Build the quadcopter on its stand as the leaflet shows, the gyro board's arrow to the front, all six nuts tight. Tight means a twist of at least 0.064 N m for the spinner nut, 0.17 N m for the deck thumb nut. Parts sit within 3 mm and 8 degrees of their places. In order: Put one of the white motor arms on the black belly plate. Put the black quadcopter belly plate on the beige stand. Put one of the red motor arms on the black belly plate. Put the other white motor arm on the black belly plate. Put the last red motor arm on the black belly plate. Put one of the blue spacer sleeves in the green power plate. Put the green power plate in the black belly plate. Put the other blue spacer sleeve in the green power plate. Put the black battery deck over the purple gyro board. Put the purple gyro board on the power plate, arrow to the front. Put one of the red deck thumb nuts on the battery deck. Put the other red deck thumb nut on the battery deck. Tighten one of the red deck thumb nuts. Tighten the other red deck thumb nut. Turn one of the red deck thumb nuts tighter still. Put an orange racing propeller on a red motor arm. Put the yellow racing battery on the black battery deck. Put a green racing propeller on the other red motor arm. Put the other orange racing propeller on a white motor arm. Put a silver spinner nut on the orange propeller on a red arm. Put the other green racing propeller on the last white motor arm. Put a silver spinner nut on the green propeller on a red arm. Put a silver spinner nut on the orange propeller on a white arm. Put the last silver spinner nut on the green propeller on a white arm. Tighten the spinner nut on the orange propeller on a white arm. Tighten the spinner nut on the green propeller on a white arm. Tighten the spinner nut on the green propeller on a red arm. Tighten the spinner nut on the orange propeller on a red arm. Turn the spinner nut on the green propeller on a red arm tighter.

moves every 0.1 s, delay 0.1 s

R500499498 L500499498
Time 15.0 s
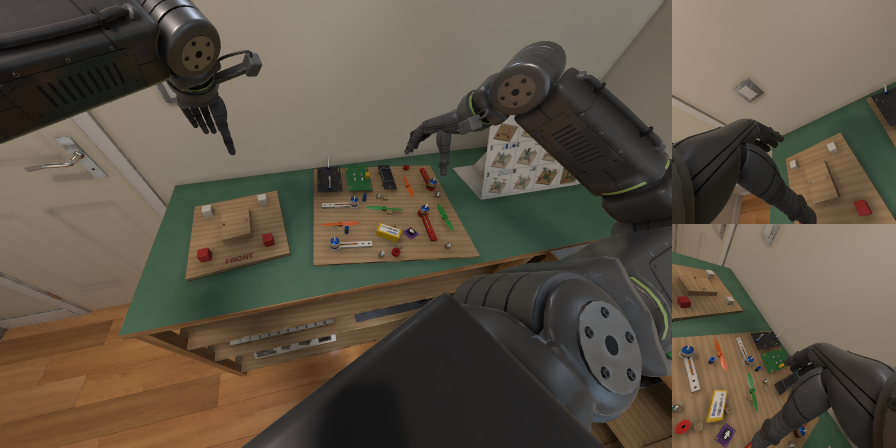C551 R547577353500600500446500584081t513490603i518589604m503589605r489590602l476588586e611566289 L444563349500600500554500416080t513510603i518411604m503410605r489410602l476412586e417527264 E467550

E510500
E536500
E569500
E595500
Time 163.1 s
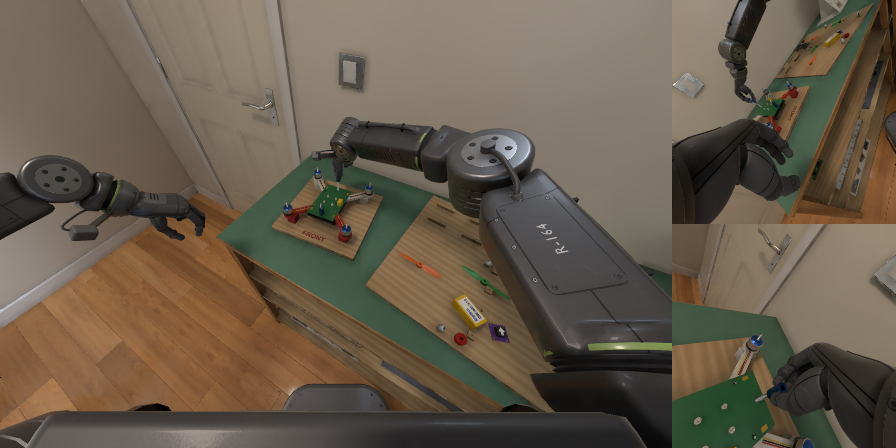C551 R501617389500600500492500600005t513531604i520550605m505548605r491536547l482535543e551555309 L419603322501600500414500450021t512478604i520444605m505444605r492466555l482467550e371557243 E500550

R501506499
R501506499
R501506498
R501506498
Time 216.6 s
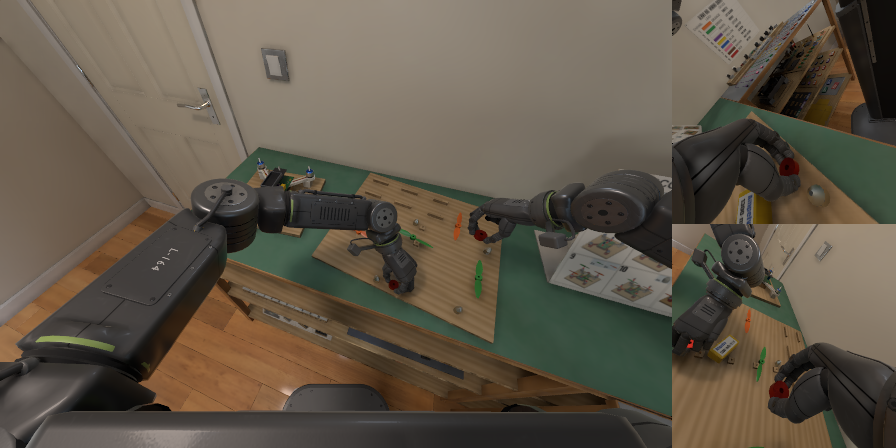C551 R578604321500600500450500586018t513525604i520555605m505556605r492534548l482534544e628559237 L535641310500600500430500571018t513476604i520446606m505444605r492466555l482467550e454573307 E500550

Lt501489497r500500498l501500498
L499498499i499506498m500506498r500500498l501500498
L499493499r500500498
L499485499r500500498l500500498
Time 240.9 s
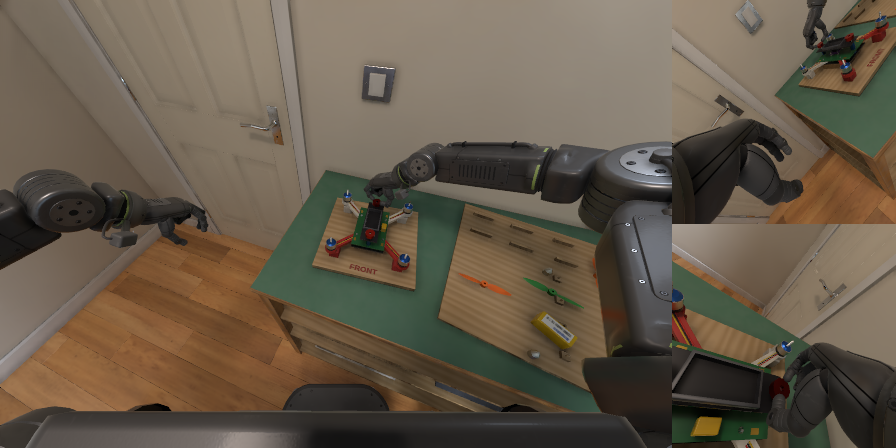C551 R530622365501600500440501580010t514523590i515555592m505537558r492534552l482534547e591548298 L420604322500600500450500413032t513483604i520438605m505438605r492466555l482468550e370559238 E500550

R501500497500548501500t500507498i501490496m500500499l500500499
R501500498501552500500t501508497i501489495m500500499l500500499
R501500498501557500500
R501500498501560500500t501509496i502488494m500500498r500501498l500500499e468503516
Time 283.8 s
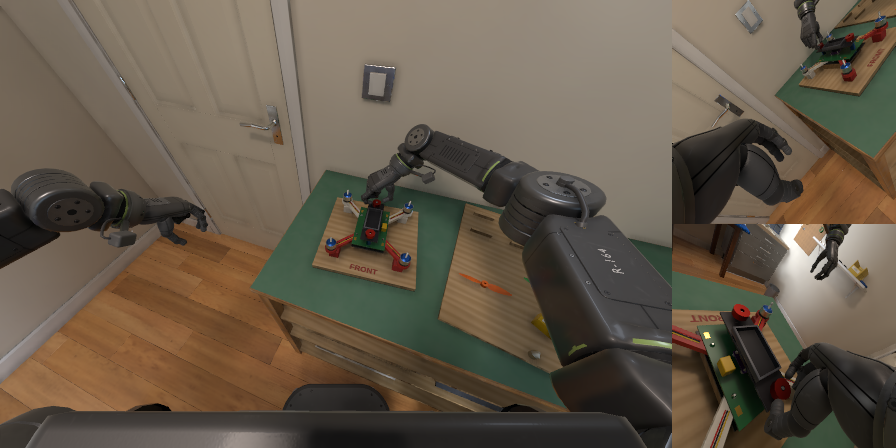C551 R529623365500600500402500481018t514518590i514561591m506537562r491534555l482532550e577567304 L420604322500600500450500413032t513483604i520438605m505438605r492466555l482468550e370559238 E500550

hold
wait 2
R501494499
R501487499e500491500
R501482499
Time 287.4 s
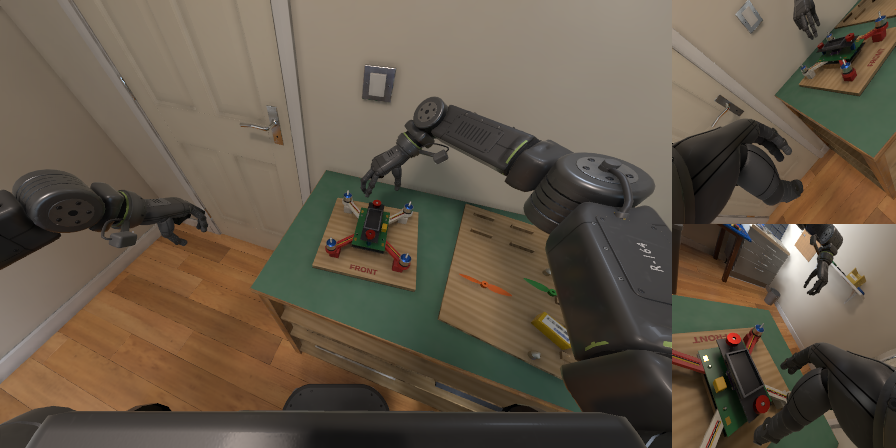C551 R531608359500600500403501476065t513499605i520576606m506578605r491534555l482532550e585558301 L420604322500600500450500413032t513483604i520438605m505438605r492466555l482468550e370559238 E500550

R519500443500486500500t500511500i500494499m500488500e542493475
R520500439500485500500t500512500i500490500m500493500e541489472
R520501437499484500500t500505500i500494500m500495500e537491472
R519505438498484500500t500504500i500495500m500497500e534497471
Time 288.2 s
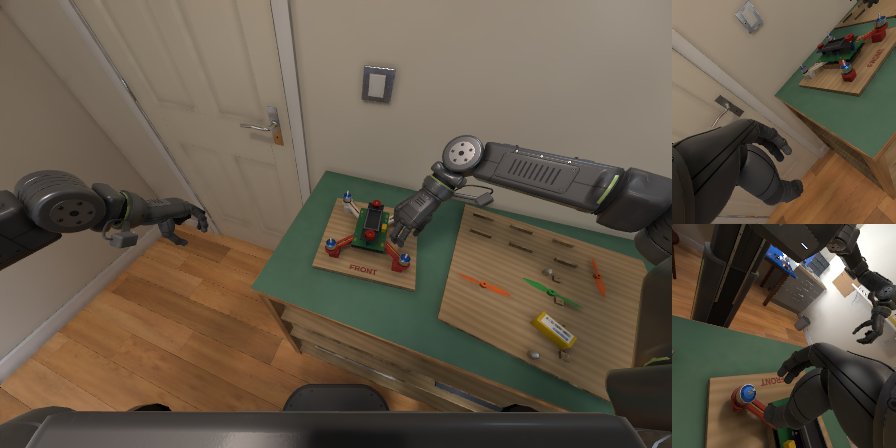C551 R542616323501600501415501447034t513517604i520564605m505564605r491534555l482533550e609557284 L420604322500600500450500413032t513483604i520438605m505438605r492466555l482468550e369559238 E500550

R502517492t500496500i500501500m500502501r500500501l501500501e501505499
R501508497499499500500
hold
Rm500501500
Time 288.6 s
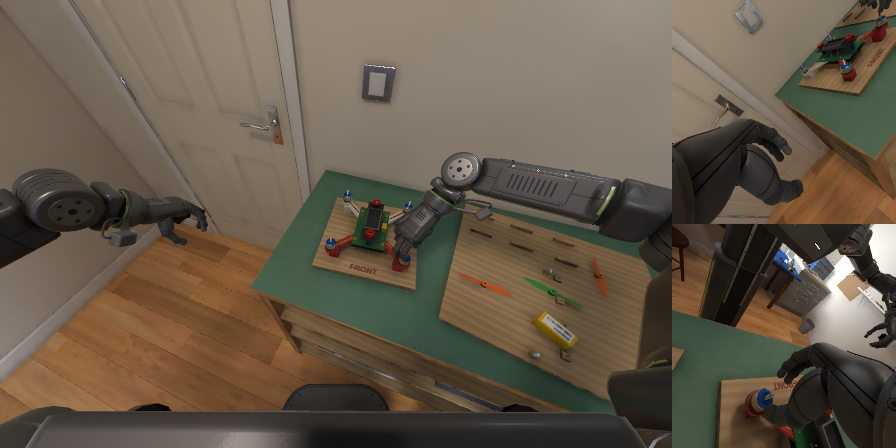C551 R543619322501600500416501446038t513514604i520564605m505565605r491534556l482533550e609558284 L420603322500600500450500413032t513483604i520438605m505438605r492466555l482468550e370559238 E500550

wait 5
R500499499
hold
hold
R500508499
R500516499
R500523499
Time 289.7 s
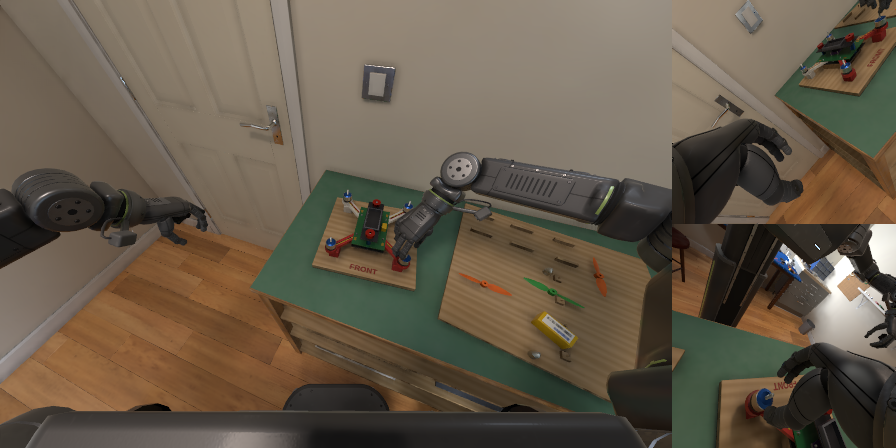C551 R543620322501600500416501446038t513514604i520564605m505565605r491534556l482533550e609559284 L420603322500600500450500413032t513483604i520438605m505438605r492466555l482468550e370559238 E500550

R500524499500501501500
R499519498
R498512497
R497506497
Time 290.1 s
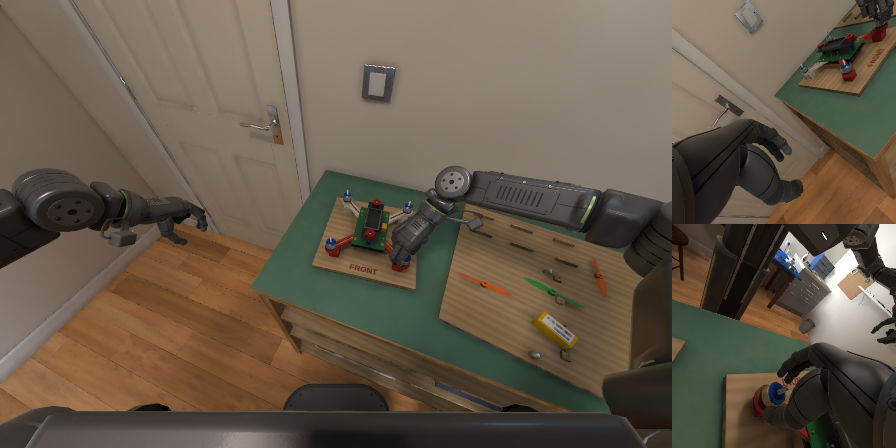C551 R542627321500600500416500446038t513514604i520565605m505565605r491534556l482533550e608563284 L420603322500600500450500413032t513483604i520438605m505438605r492466555l482468550e370559238 E500550

R496502496
R496500496
R496499496
hold
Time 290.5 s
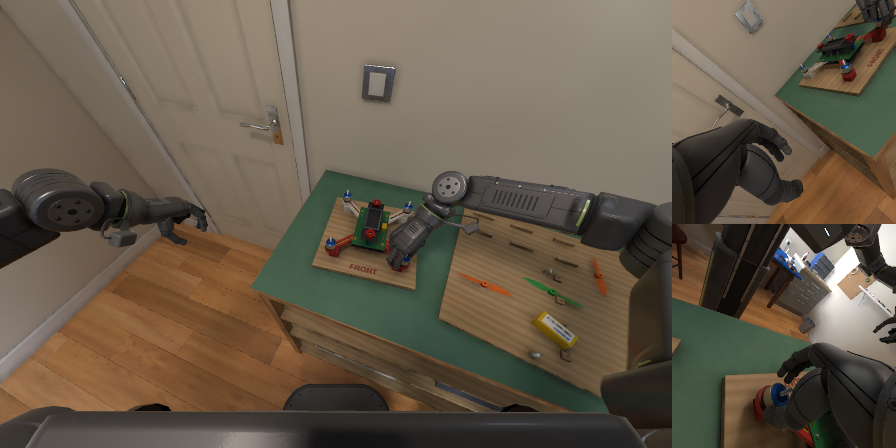C551 R541628321500600500416500446039t513514604i520565605m505565605r491534556l482533550e608563285 L420603322500600500450500413032t513483604i520438605m505438605r492466555l482468550e370559238 E500550

hold
R500500499
hold
Rt500501500
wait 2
R504499501
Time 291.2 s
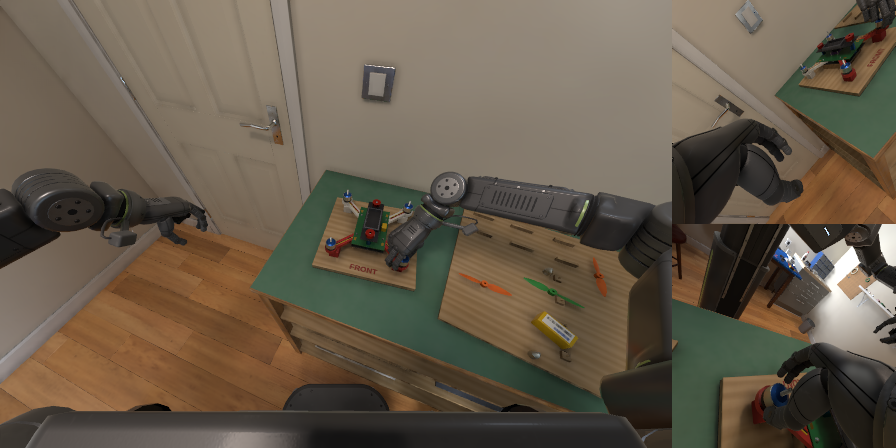C551 R540629320500600500416500446039t513514604i520565605m505565605r491534556l482533550e608563285 L420603322500600500450500413032t513483604i520438605m505438605r492466555l482468550e370559238 E500550

R508498503
R507493503
R505486502
R502479500
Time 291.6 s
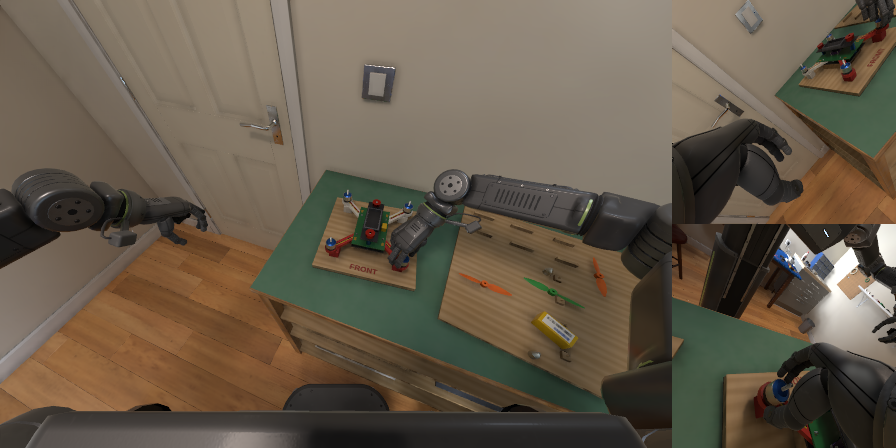C551 R542627321500600500416500446038t513514604i520565605m505565605r491534556l482533550e608563284 L420603322500600500450500413032t513483604i520438605m505438605r492466555l482468550e370559238 E500550

R501474499e501487500
R500466499
R500459499
R500461499
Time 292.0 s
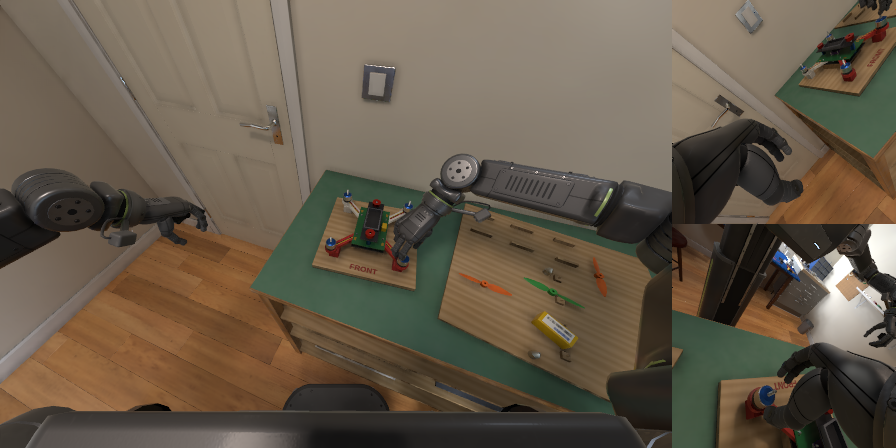C551 R542615322500600500416500446038t513514604i520565605m505565605r491534556l482533550e609558283 L420603322500600500450500413032t513483604i520438605m505438605r492466555l482468550e370559238 E500550

R501468499
R501481499
R500491499
hold
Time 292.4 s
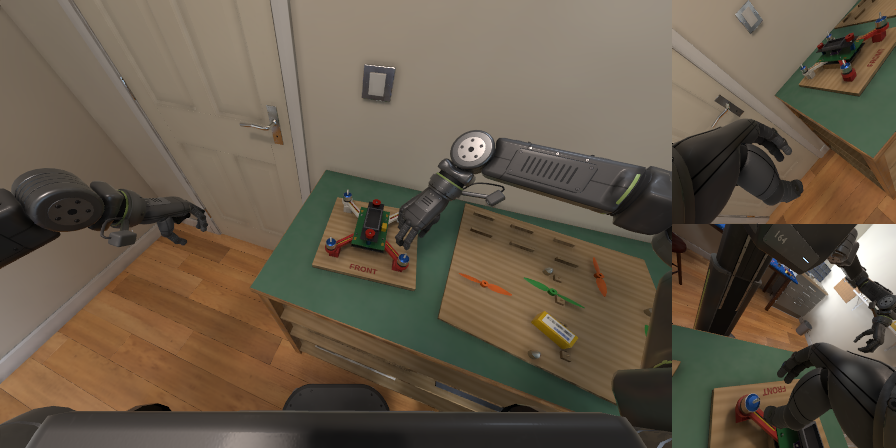C551 R542607322500600500416500446038t513514604i520565605m505565605r491534556l482533550e610555283 L420603322500600500450500413032t513483604i520438605m505438605r492466555l482468550e370559238 E500550

hold
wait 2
Rt500497501i500504501m500496498
Rt500490501i498512501m499483489
Rt500482500i496519500m499476476
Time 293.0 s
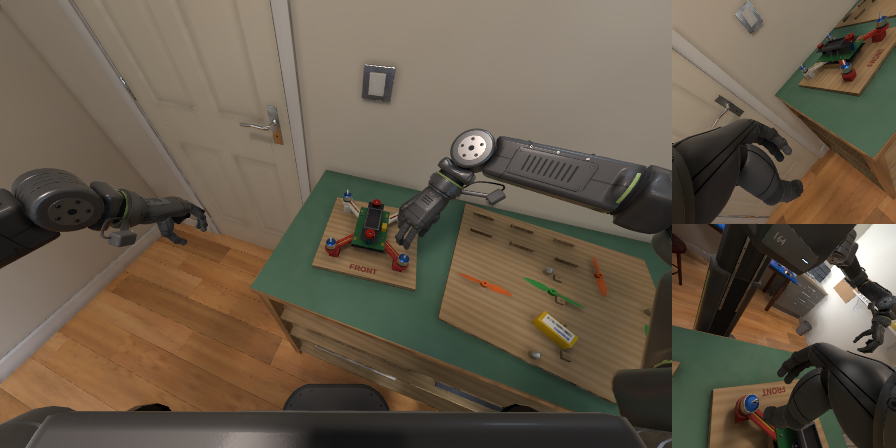C551 R542607322500600500416500446041t513511605i519569606m505559602r491534556l482533550e610555283 L420603322500600500450500413032t513483604i520438605m505438605r492466555l482468550e370559238 E500550

Rt500480499i495517499m500477465
Rt500484498i495513497m501489470
Rm501496485
Rm500499494
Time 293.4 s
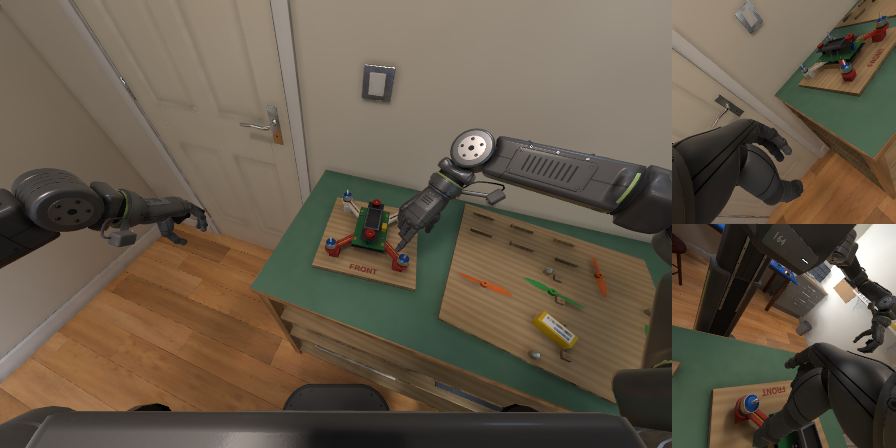C551 R542607322500600500416500446059t513490603i514587605m505537566r491534556l482533550e610555283 L420603322500600500450500413032t513483604i520438605m505438605r492466555l482468550e370559238 E500550

Rm500500497
R500499500500499500500t500502501i499497501m500500497
R493499504500496500500t500508501i500492497e491492509
R484500510500493500500t500511498i500488491e480488520
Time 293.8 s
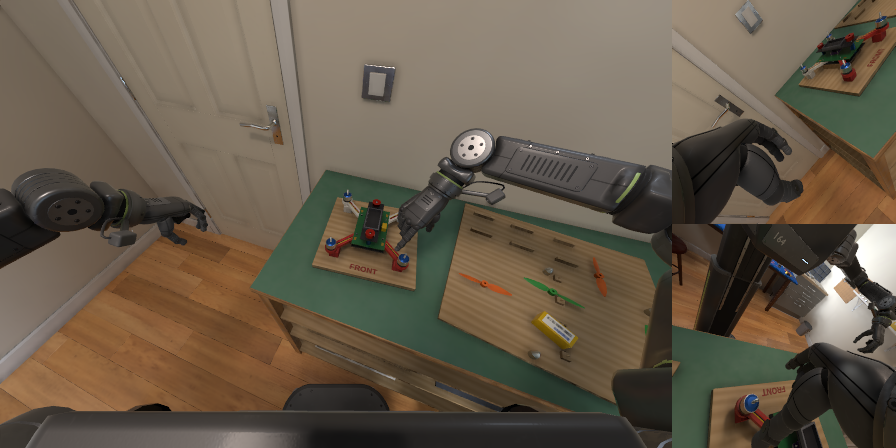C551 R541607322500600500416500445056t513491604i513583606m505537563r491534556l482533550e609554284 L420603322500600500450500413032t513483604i520438605m505438605r492466555l482468550e369559238 E500550

R470500519501488500500t500512494i500489488e464485533
R459501526501483500500i500490489e450487541
R454507529501480500500i500494494e439489543
R455514528501481500500e437500539
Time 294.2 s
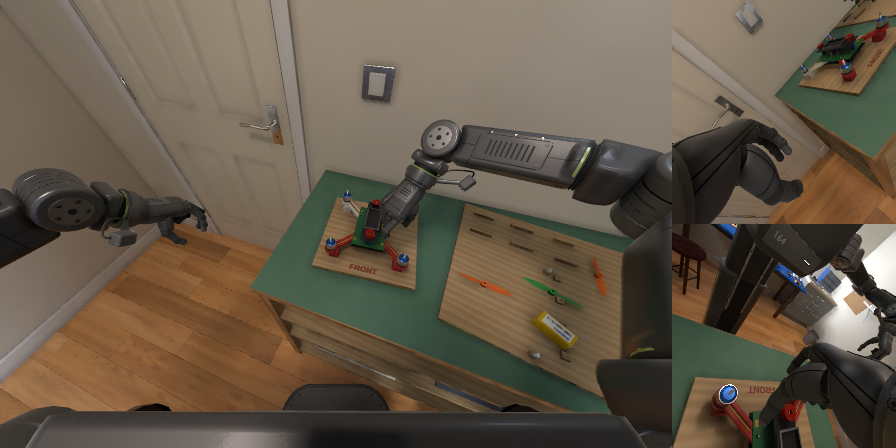C551 R529608330500600500428500431030t514509605i513568592m505536563r491534556l482533550e594550296 L420604322500600500450500413032t513483604i520438605m505438605r492466555l482468550e370559238 E500550

R467520520501486500500t499496490i500497499e451507527
R481521511501492500500t499500488
R493515503t500508491
R500508500t500503500i501496499m500500499r500500499
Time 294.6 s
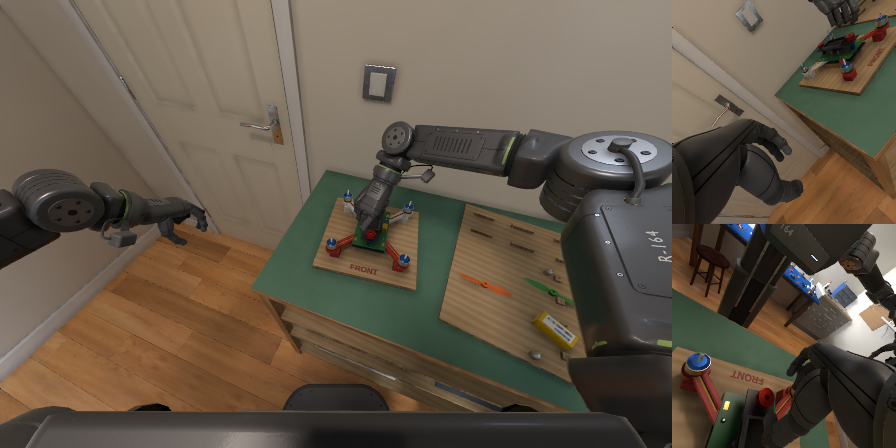C551 R521615336500600500437500422030t513509593i513565591m505536563r491534556l482533550e581552303 L420604322500600500450500413032t513483604i520438605m505438605r492466555l482468550e370559238 E500550

Rt500499499i500499500m500501500r500500499
R501500499t500502498i500501500m500501500r501500500
Rt500501497m500500501r500500501
Rt500503498
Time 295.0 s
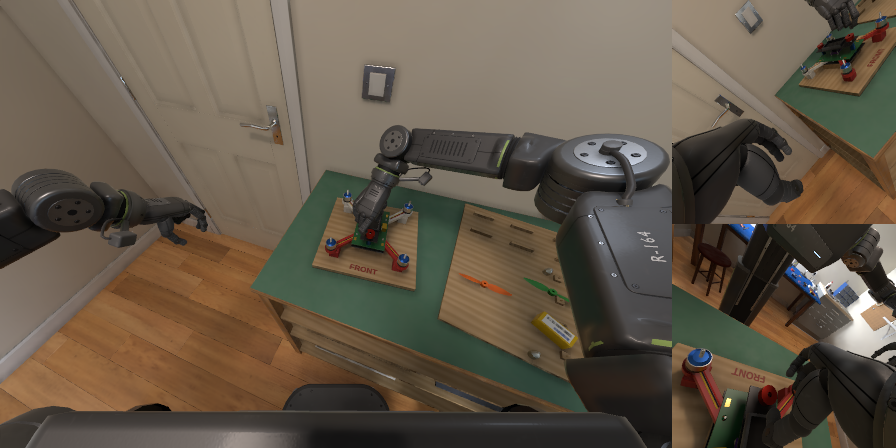C551 R521615336500600500437500422027t513511592i513565591m505537562r492534556l482533550e581553303 L420604322500600500450500413032t513483604i520438605m505438605r492466555l482468550e370559238 E500550

Rt500502499i500498500m500499500r499500500
Ri500500501
hold
Ri500501500
hold
R501500499
R502504498
R502509498
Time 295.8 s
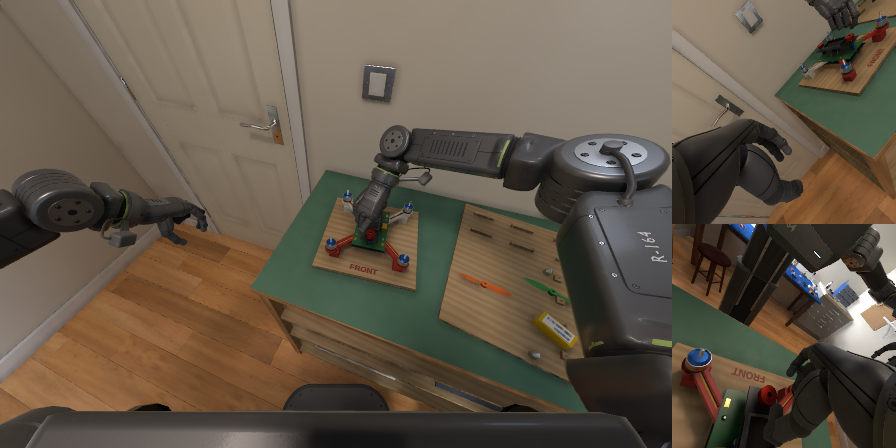C551 R521616336500600500437500422024t513514590i513565591m505536562r491534556l482533550e581553303 L420604322500600500450500413032t513483604i520438605m505438605r492466555l482468550e370559238 E500550

R503512498
R502513499
R502513499
R501512499
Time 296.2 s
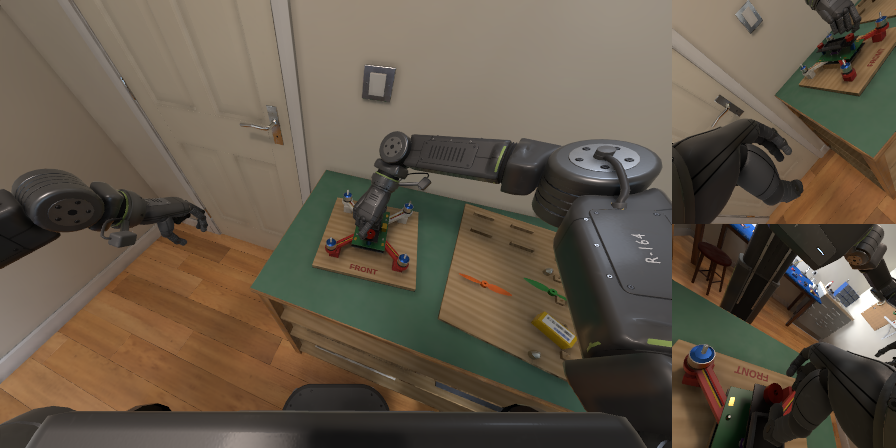C551 R521620336500600500437500422024t513514590i513565591m505536562r491534556l482533550e581556303 L420604322500600500450500413032t513483604i520438605m505438605r492466555l482468550e370559238 E500550

hold
hold
hold
R501500499t500502500i500497500
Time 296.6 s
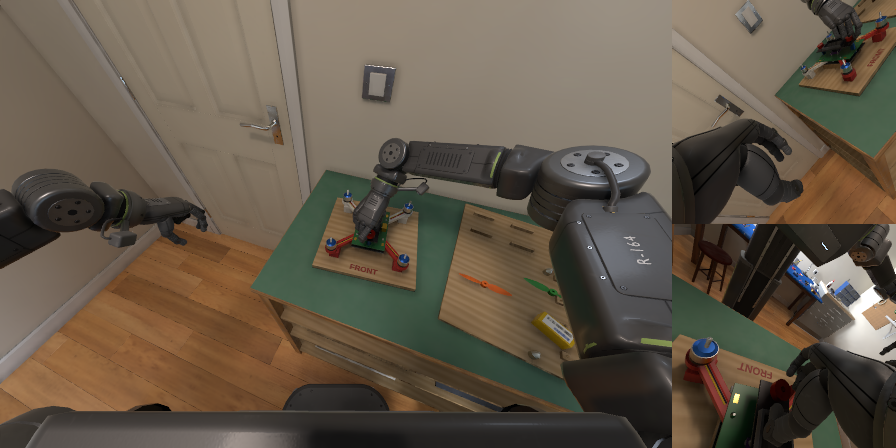C551 R521622336500600500437500422024t513514590i513565591m505536562r491534556l482533550e581557304 L420604322500600500450500413032t513483604i520438605m505438605r492466555l482468550e370559238 E500550

Rt500501500i500498500
Rt501506499i501494498m500500498r500500498l500500499
Rt500503500i500498500m500501500r501500500l500500499
Rt500504499i500495499m500500499r500500499
Rt500499500i500501501m500500501r500500501l500500501
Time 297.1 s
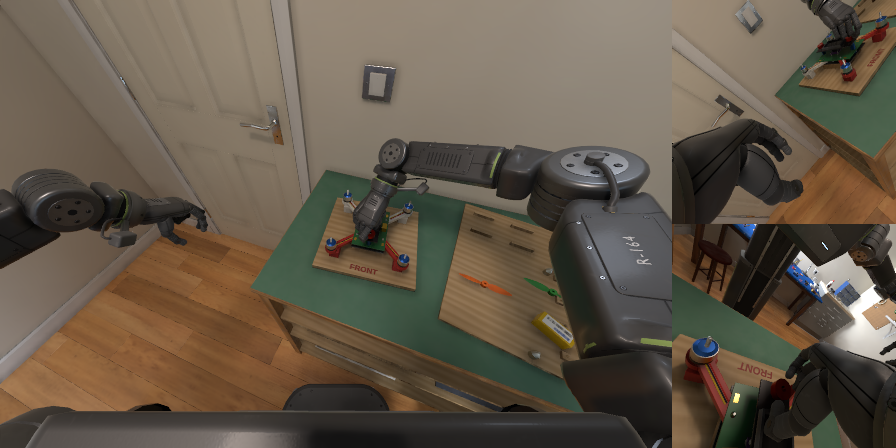C551 R521623336500600500437500422017t513519590i514559591m505537562r492534555l482533549e581557304 L420604322500600500450500413032t513483604i520438605m505438605r492466555l482468550e370559238 E500550

Rt500501500i500497500
Rt501499501i500502501
hold
Rt500499500
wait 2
Rt500505500i500495500
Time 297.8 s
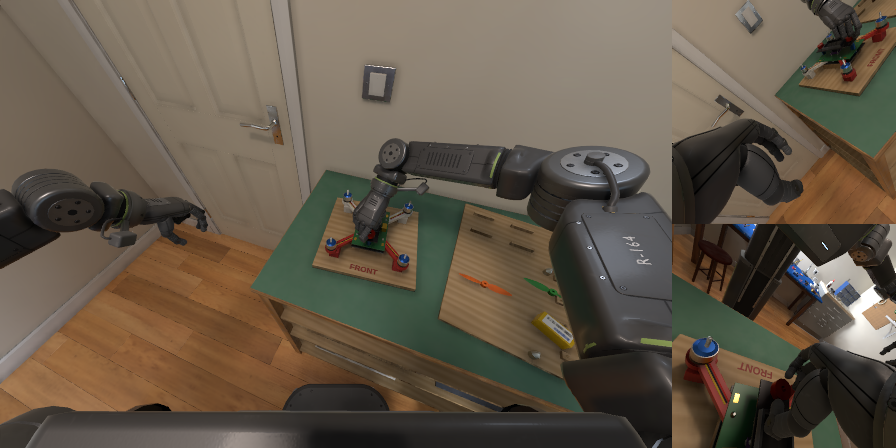C551 R521623336500600500437500422018t514518590i514561592m505536562r491534556l482533550e581557304 L420604322500600500450500413032t513483604i520438605m505438605r492466555l482468550e370559238 E500550

R501499498500501500500
Ri500495500
R501499499500502500500i501495500
R501500499500502500500t500499500i500495500
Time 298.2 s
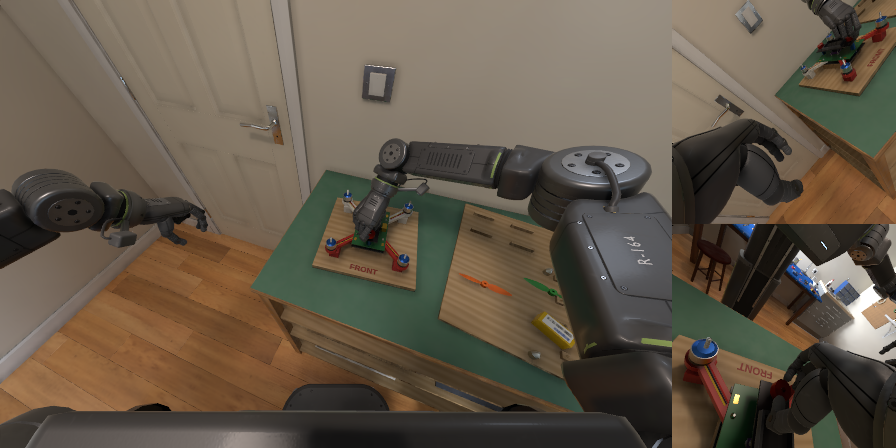C551 R521622336500600500436500423011t514522591i514555592m505536562r491534556l482533550e581557303 L420604322500600500450500413032t513483604i520438605m505438605r492466555l482468550e370559238 E500550

R501500499500506500500t500499499i500498499
R502500500500524500500t500506497i501493496m500500498r500500498l500500498e517495492
R502500500500545500500t501512495i502488493m500500497l501500498
R503499500500560500500t502513495i503487493r500500497e539483478
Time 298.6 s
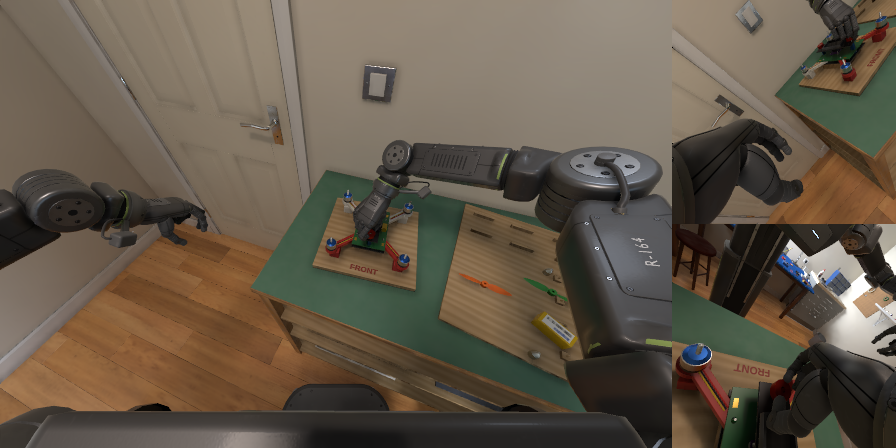C551 R521623336501600500419501441010t514523590i515554591m505536561r491534554l482533549e586556301 L420604322500600500450500413032t513483604i520438605m505438605r492466555l482468550e370559238 E500550

R503499500500566501500t502513495i503485493m500500497l501500498
R503500500500567501500t502514494i503484492r500500498
R502500499501564501500m500500497r500500498l500500498
R502500498501551502500r500500498l500500498
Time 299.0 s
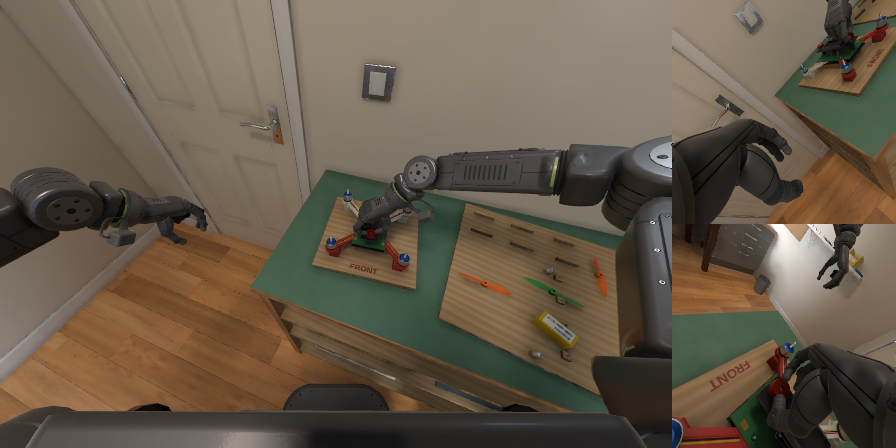C550 R521622337502600500403502524010t515523590i515554592m505537557r492533552l482533547e595544295 L420603322500600500450500413032t513483604i520438605m505438605r492466555l482468550e370559239 E500550

R501500498500536502500
R502500499500525502500m500500498r500500498l500501498e476460501
R502500498500521500500e483475501
R501500497500519500500e498495500
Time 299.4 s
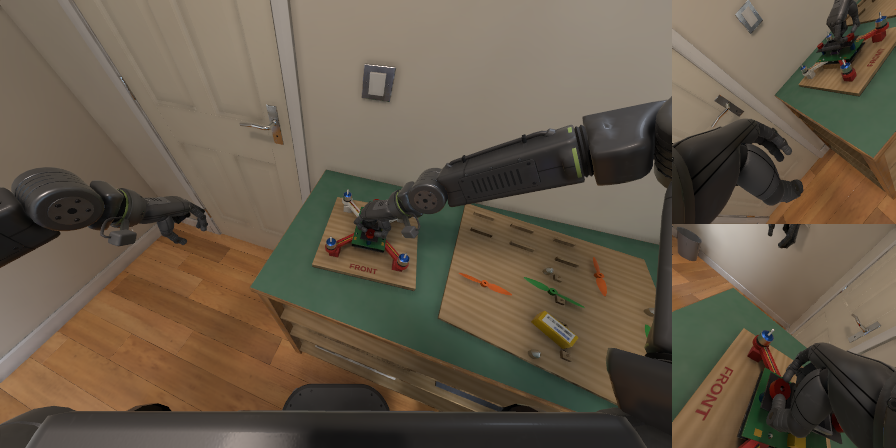C551 R522622336501600500414501552010t515523590i515554592m505537555r492533550l482534545e589530294 L420604322500600500450500413032t513483604i520438605m505438605r492466555l482468550e370559239 E500550

R501500498500519501500m500501498r500501498l500501498
R501501498500522501500
R502501498500536500500e529549497
R502500498500552500500
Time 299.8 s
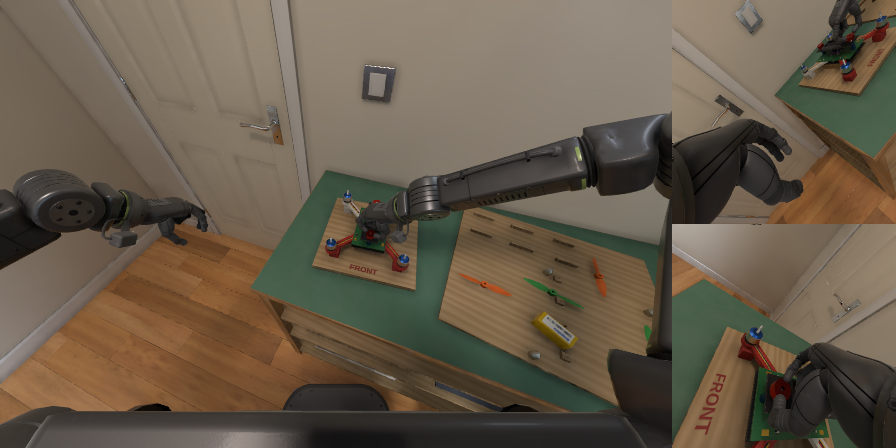C551 R521623336501600499432501573010t513523590i515555592m505538553r492534548l482535543e595538293 L420604322500600500450500413032t513483604i520438605m505438605r492466555l482468550e370559238 E500550

R503500499501563500500r500501499
R502500498502567500500e474519521
R501500498501568500500e455501527
R500500498501564500500t501510496i502488494r500501500e441484527
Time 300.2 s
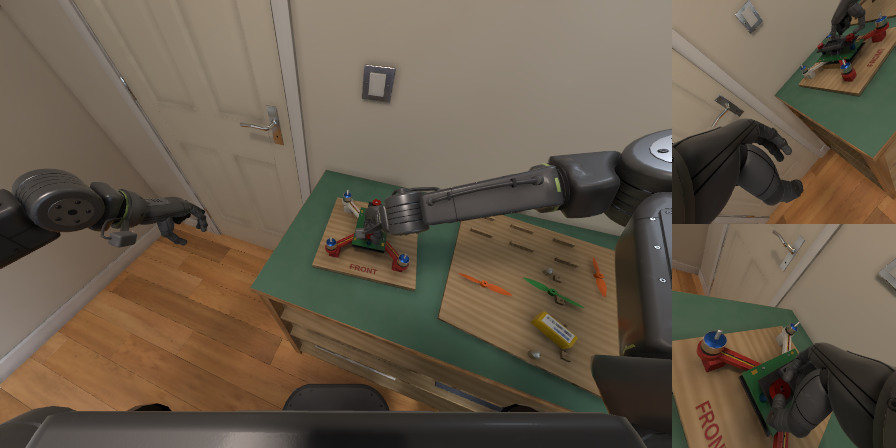C551 R522622336499600499502501600010t514523590i515554592m505538553r492535547l482535543e590546298 L420604322500600500450500413032t513483604i520438605m505438605r492466555l482468550e370559238 E500550

R501500498501545499500t500504499i500495498r499500500e452478518
R501500499501520498500t500499500i500501500r500499500
R501500499500488499500t501498500r500499500e500487497
R502501499500463499500t501497500i500502500
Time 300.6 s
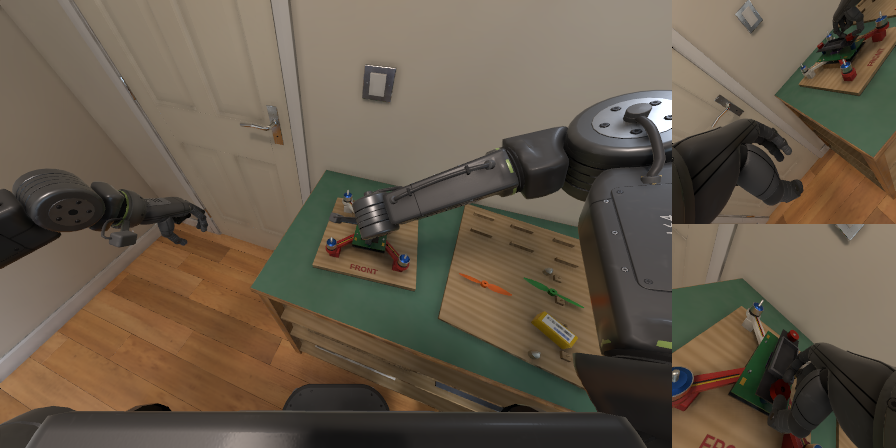C551 R522622336500600500534500594011t514522590i515555592m505538553r492535547l482535543e580540302 L420604322500600500450500413032t513483604i520438605m505438605r492466555l482468550e370559238 E500550

R502500499500447500500i500503500e543506481
R502500499500442500500t499494501i499506500m500500501r500500501l500500501e550517477
R501499499500440500500t499495500m500499505r500500503l501498502e547518476
R501499500500441500500t499498500m500499506r500501504l500499504e536516479
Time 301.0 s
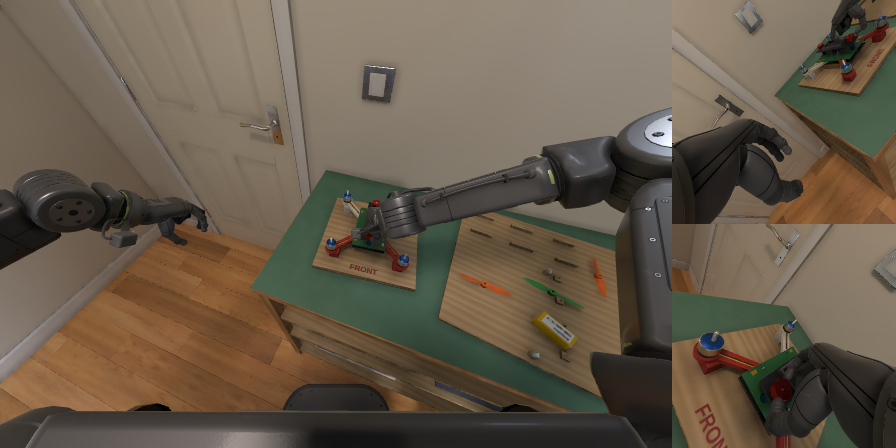C551 R522623336501600499470501595019t514517591i514561592m505537555r492534548l482534544e593543295 L420604322500600500450500413032t513483604i520438605m505438605r492466555l482468550e370559238 E500550

R501499500500446501500i499500499m500499506r500499505l500499503e523507485
R500499500500452502500m500500505
R500498501501456502500t500501500r500500503l500500502e498490499
R500498502501459502500r500500502l500500502
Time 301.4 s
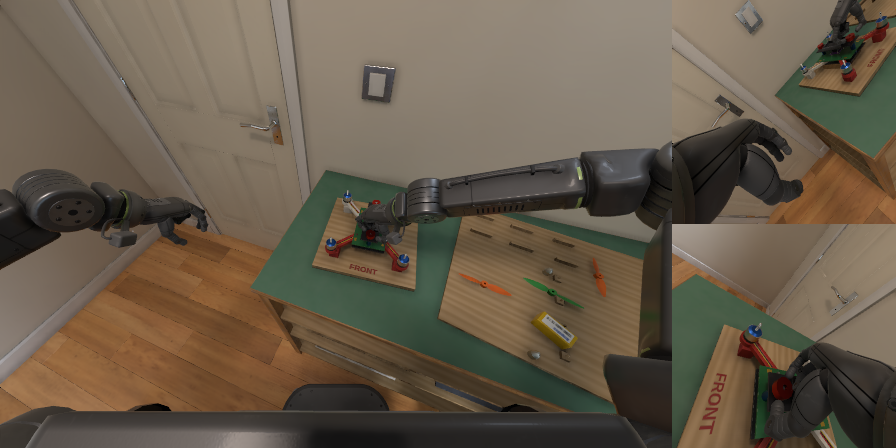C551 R522623336502600499421502561019t513517591i514561591m505536562r492534553l482533547e598543292 L420604322500600500450500413032t513483604i520438605m505438605r492466555l482468550e370559238 E500550

R499498502501460502500r500500502l500500502
R499498500500457502500l501499502
R500499499500451501500
R500499498500445501500e486534513
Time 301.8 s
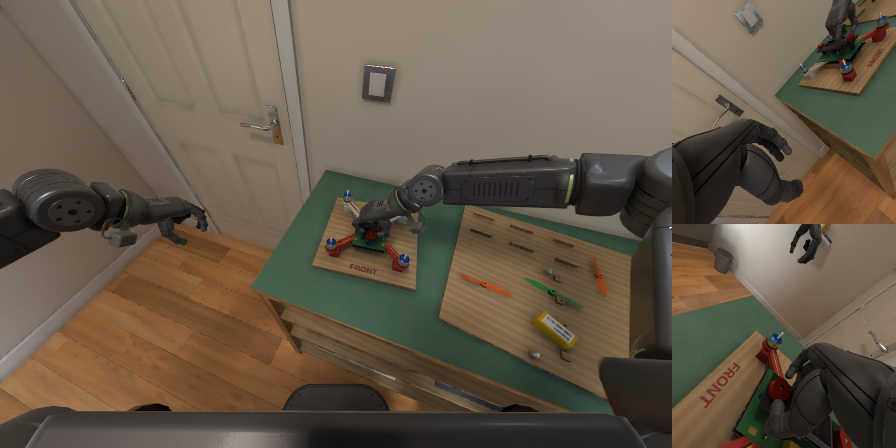C551 R522623336502600500401502514018t513518591i514561591m505536562r492534555l482532550e599553293 L420604322500600500450500413032t513483604i520438605m505438605r492466555l482468550e370559238 E500550

R499499498500441502500
R498499498500440502500
R498499498500440501500e458509524
R499499498500446500500e455494524
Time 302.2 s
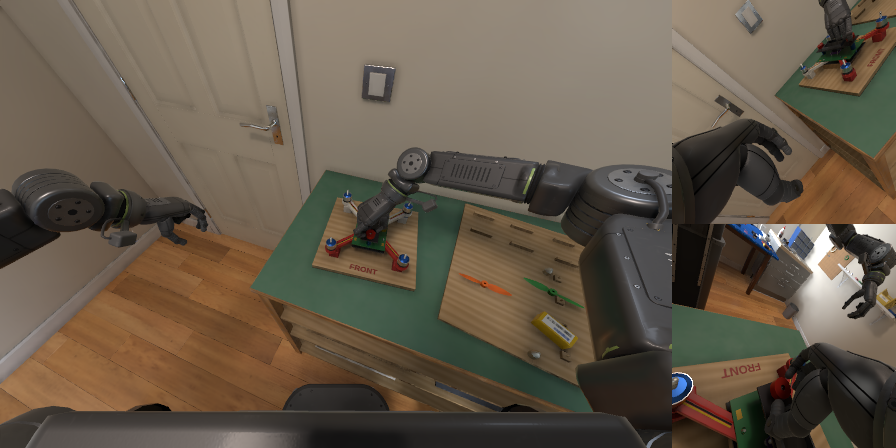C551 R521623336500600500416500446018t513518591i514561591m505536562r492534555l482532550e589560300 L420603322500600500450500413032t513483604i520438605m505438605r492466555l482468550e370559238 E500550

R500499498500464500500
hold
hold
hold
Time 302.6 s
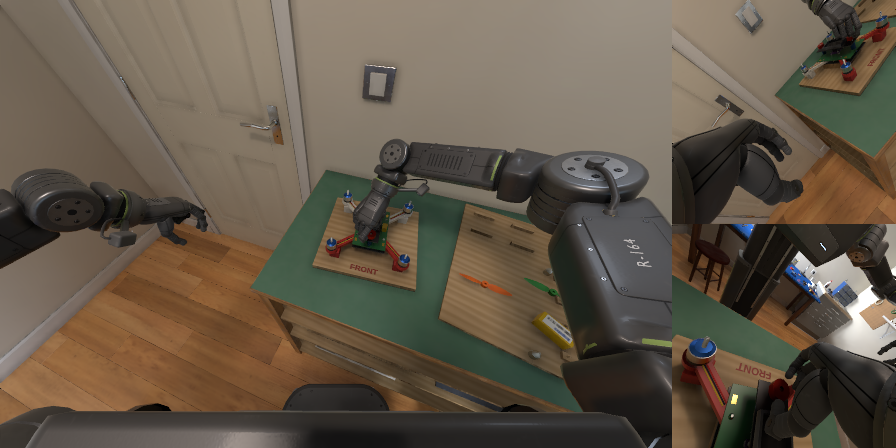C551 R521622336499600500437499422018t513518591i514561591m505536562r492534555l482532550e582558303 L420604322500600500450500413032t513483604i520438605m505438605r492466555l482468550e370559238 E500550

hold
R501499499500500499500
Rt500501500i500499500
Rt501505500i501495500
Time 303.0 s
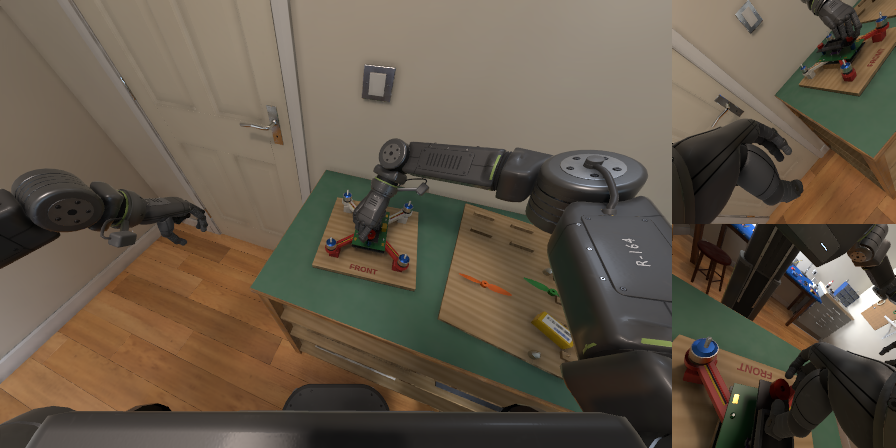C551 R521622336500600500437500422018t513518591i514561591m505536562r492534555l482532550e581558303 L420604322500600500450500413032t513483604i520438605m505438605r492466555l482468550e370559238 E500550

R501500499
R501500499500501500500i501495500
R501500499500502500500i500495500
Rt500498500i500499500
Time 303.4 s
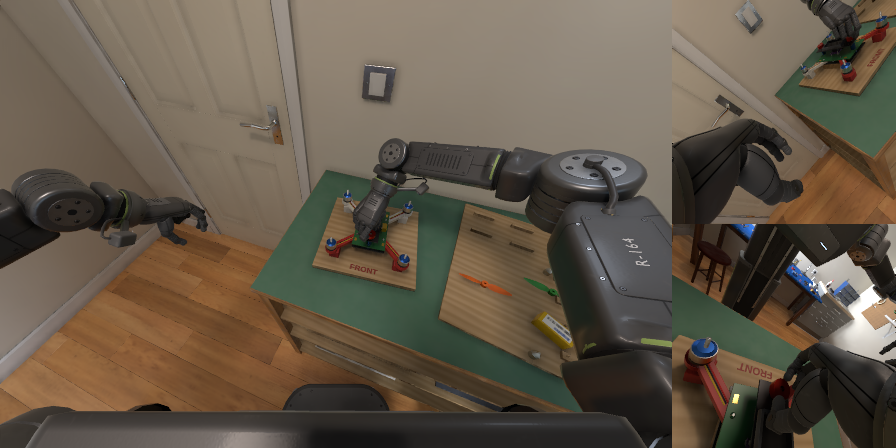C551 R521622336500600500436500423011t514522591i515555592m505536562r492534555l482532550e581558303 L420604322500600500450500413032t513483604i520438605m505438605r492466555l482468550e370559238 E500550

R501500499501503500500t500504498i501495498m500500499r500500499l500501499
R502500500501518500500i501496498m500500497r500500498l500500498e512496495 Le500499501
R502500500500539500500r500500497l500500498
R503500500500556500500i500496499l500500498e539488479
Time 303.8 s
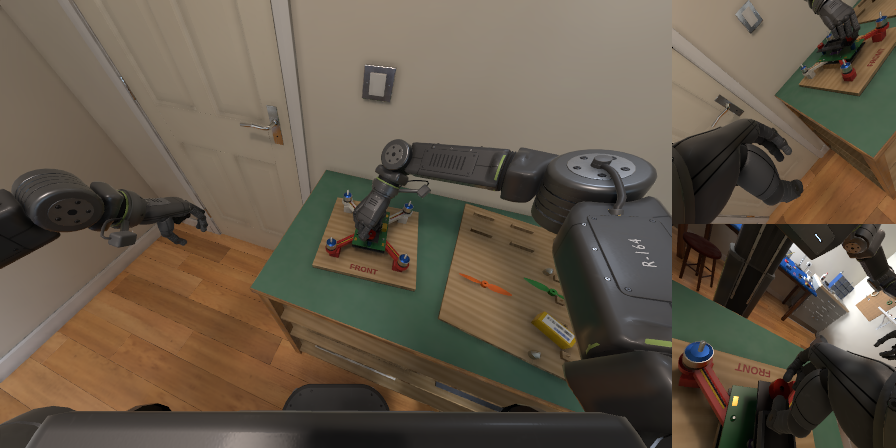C551 R521623336501600500417501444011t514522590i515555591m505537559r492534553l482533548e586557302 L420604322500600500450500413032t513483604i520438605m505438605r492466555l482468550e370559238 E500550

R503500500500565500500m500500499r500501499l500501499
R502500500500568501500t501503499e530469478
R501500499501568501500i501494498
R501500499501556502500
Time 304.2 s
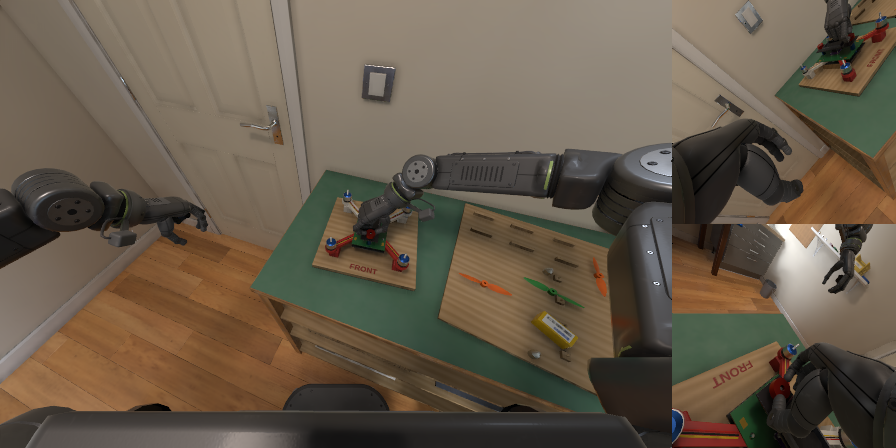C550 R521623337503600500401503511010t515523590i515555591m505537559r492534552l482534547e595547295 L420603322500600500450500413032t513483604i520438605m505438605r492466555l482468550e369559239 E500550

R500499498501540503500t500504499i501493498m500500499r500500499l500500499
R501500498500527502500t500506498i501492497e473454501
R502500498499521501500e478471502
R501500497499519500500t501507497i502491496m500500498r500500498
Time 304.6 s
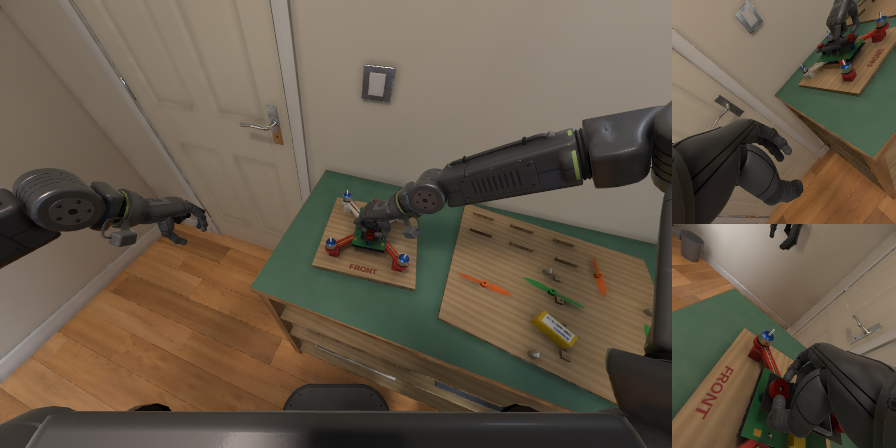C551 R522623337500600500414500550011t514523590i515555591m505537558r492534552l482534546e589530294 L420604322500600500450500413032t513483604i520438605m505438605r492466555l482468550e370559239 E500550

R501500497500519500500
R501500498501521500500t501509497i502490496l500501499
R501501498501533500500e529547497
R501501498501549500500t503510496i502488495m500501499r499501499
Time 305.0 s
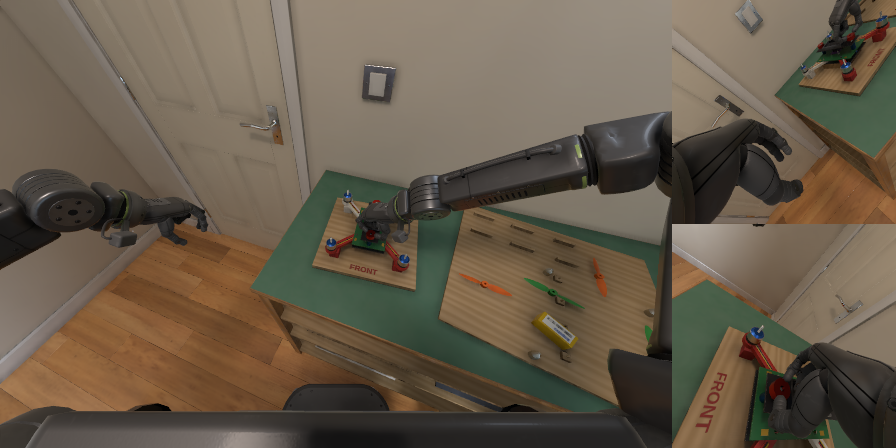C551 R521623336501600499430501571010t513523590i515555591m505537556r492534550l482534545e594537293 L420604322500600500450500413032t513483604i520438605m505438605r492466555l482468550e370559238 E500550

R502500499501561500500
R502500499501567500500t503511496i502487494m500500499r500501499l500500499e477524520
R501500498501568500500e459507526
R500500498501566500500t501511496m500500499r500500499e444487527
